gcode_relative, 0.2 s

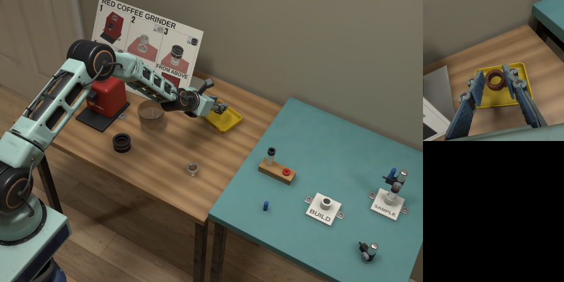R 799 -150 864, 76 -15 -63, -19 -98 1, 38. Base. Camera -372 -720 2177, 58 29 -76, 49 -87 4

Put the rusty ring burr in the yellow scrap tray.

G91 G1 X-0.1 Y0.0 Z-2.0 A0.0 B0.0 C0.0 S0.0
